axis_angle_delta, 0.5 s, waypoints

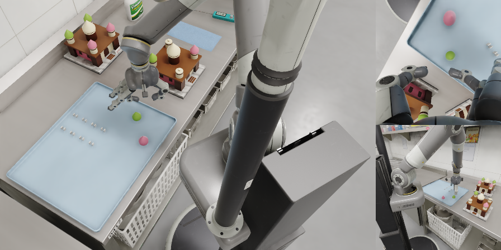R 491 127 107, 1 0 -100, 35 94 0, 45, tips 0 -35 158, 30 125 157, 0 33 160, -30 120 161. Base. Camera -227 360 1031, 49 -28 -83, -49 -87 1

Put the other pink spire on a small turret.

position: -9.9 6.5 -6.4; rotation: -0.01 0.03 1.00 22.3; gripper: 4.5; thumb: 0.0 0.0 0.0; index: 0.0 0.0 0.0; middle: 0.0 0.0 0.0; ring: 0.0 0.4 -0.4
base: 0.0 0.0 0.0
